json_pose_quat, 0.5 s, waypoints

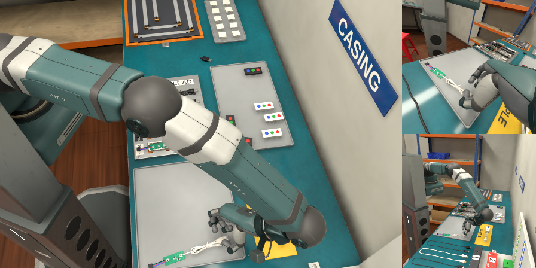R -8 -479 32, -37 27 -89, 58 81 0, 11, tips 17 28 106, 17 66 108, 6 44 74. Base. Camera -268 -542 846, 53 21 -82, 36 -93 -1
{"arm": {"position": [-0.008, -0.479, 0.032], "rotation": [0.226, -0.297, -0.925, -0.073], "gripper": 0.011, "thumb": [0.017, 0.028, 0.106], "index": [0.017, 0.066, 0.108], "middle": [0.006, 0.044, 0.074]}, "base": [0.000, 0.000, 0.000]}

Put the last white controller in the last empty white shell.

{"arm": {"position": [-0.011, -0.479, 0.002], "rotation": [0.226, -0.301, -0.924, -0.074], "thumb": [0.017, 0.029, 0.106], "index": [0.017, 0.065, 0.108]}}
